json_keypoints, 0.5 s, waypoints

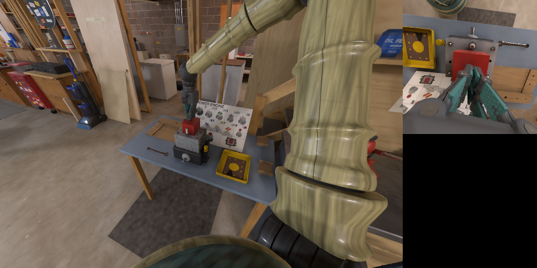R 714 -347 297, 0 0 -100, 91 43 0, 3. Base. Head -32 38. Camera 123 -46 682, 67 -42 -62, -53 -85 0
{"arm": {"points": [713.3, -346.7, 416.8, 703.2, -351.6, 296.7, 724.3, -341.7, 296.8]}, "base": [0.0, 0.0, 0.000], "head": [-0.560, 0.663]}

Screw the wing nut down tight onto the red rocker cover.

{"arm": {"points": [714.5, -346.4, 418.3, 705.4, -341.7, 298.4, 723.3, -350.8, 298.3]}, "head": [-0.557, 0.662]}
